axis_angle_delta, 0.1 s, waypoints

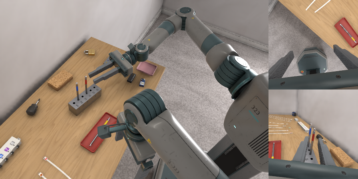R 564 -504 990, 97 18 -18, 18 -98 -1, 30. L 596 -102 1067, 0 0 -100, 0 -100 0, 128. Camera 780 91 1689, -39 -52 -76, -89 43 16

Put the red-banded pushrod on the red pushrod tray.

right position: 0.5 0.2 0.0; rotation: 0.25 0.81 -0.54 0.4; gripper: 2.0
left position: 0.0 0.0 0.0; rotation: -0.72 -0.69 -0.02 0.1
